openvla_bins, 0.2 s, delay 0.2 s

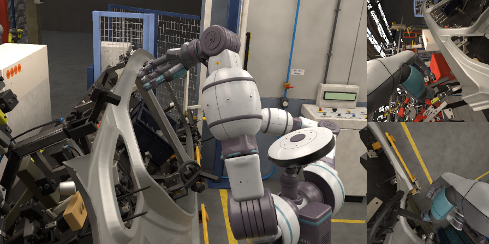R 231 207 2138, -63 75 -19, 58 63 52, 50, tips 21 22 153, 30 93 155, 6 93 154. L -104 -117 1166, -85 53 4, 21 40 -89, 50, tips 22 -23 153, 30 -93 154, 6 -93 155. Camera 2211, 5 -94 -35

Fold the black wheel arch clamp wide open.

128 128 128 128 128 128 108 128 128 128 128 128 128 128 128 128 128 128 128 128 128 128 107 128 128 128 128 128 128 128 128 128
